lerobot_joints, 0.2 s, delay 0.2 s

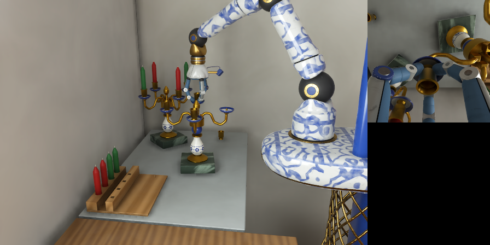R joints 25 23 3 98 -1 58 -83, 493 -177 1054, 2 0 -100, 48 88 1, 18, tips 0 -18 142, 13 8 142, -16 9 144. Torso joints 587. Base. Camera 258 1178 1395, 20 -93 -30, -98 -21 -3
{"j1.pos": 24.8, "j2.pos": 23.5, "j3.pos": 2.9, "j4.pos": 97.6, "j5.pos": -0.6, "j6.pos": 58.0, "j7.pos": -83.2, "grip.pos": 13, "thumb_x.pos": 0.0, "thumb_y.pos": -17.6, "thumb_z.pos": 142.5, "index_x.pos": 12.9, "index_y.pos": 7.6, "index_z.pos": 142.0, "middle_x.pos": -15.8, "middle_y.pos": 9.2, "middle_z.pos": 143.5, "t1.pos": 586.6, "forward.pos": 0.0, "left.pos": 0.0, "turn_left.pos": 0.0}

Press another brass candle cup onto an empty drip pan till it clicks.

{"j1.pos": 23.9, "j2.pos": 22.9, "j3.pos": 2.6, "j4.pos": 98.2, "j5.pos": -1.6, "j6.pos": 57.5, "j7.pos": -81.9, "grip.pos": 18, "thumb_x.pos": 0.0, "thumb_y.pos": 12.7, "thumb_z.pos": 121.8, "index_x.pos": -22.6, "index_y.pos": -13.1, "index_z.pos": 108.6, "middle_x.pos": 21.9, "middle_y.pos": -13.1, "middle_z.pos": 109.1, "t1.pos": 586.9, "forward.pos": -0.1, "left.pos": 0.0, "turn_left.pos": 0.0}
